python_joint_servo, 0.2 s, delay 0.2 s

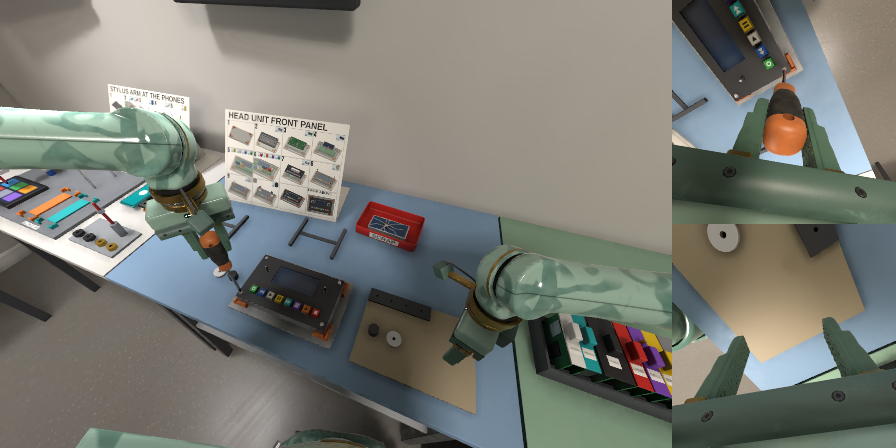R joints 78 55 -96 134 100 -101 56, 318 -207 96, -1 -1 -100, 83 -56 -1, 73. L joints 125 57 -123 123 125 -89 119, 396 262 217, 0 0 -100, -53 85 0, 31. Torso joints 356. Base. Camera 140 8 573, 69 7 -72, 10 -100 0
right.servo_j([1.363, 0.967, -1.667, 2.346, 1.745, -1.754, 0.980])
right.gripper.move(0.073)
left.servo_j([2.190, 0.996, -2.153, 2.146, 2.187, -1.556, 2.068])
left.gripper.move(0.031)
torso.move(0.356)
base.move(0.000, 0.000, 0.000)

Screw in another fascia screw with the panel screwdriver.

right.servo_j([1.364, 0.965, -1.667, 2.345, 1.746, -1.755, 0.980])
left.servo_j([2.145, 1.005, -2.129, 2.146, 2.155, -1.558, 1.946])
left.gripper.move(0.000)
base.move(0.000, 0.000, -0.001)
